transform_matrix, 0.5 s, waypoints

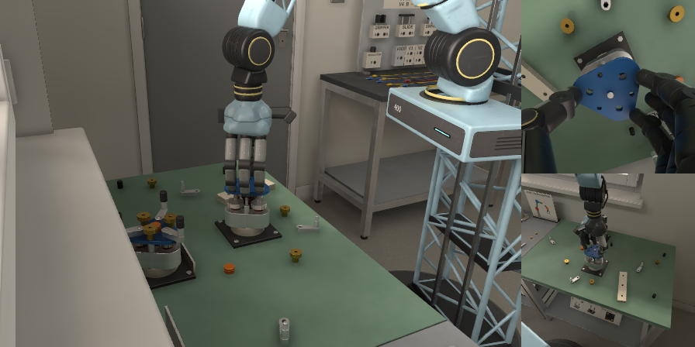R 598 74 143, -1 0 -100, 30 95 0, 83, tips 0 -46 177, 30 43 179, 0 60 178, -30 43 179. Base. Camera 792 1020 562, -21 -89 -40, -98 22 2
matrix: -0.954 0.299 -0.009 0.598 0.299 0.954 0.004 0.074 0.010 0.001 -1.000 0.143; gripper: 0.083; thumb: 0.000 -0.046 0.177; index: 0.030 0.043 0.179; middle: 0.000 0.060 0.178; ring: -0.030 0.043 0.179
base: 0.000 0.000 0.000

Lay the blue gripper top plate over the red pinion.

matrix: -0.954 0.300 -0.001 0.595 0.300 0.954 0.006 0.074 0.003 0.006 -1.000 0.136; gripper: 0.068; thumb: 0.000 -0.035 0.176; index: 0.030 0.033 0.178; middle: 0.000 0.061 0.178; ring: -0.030 0.034 0.179
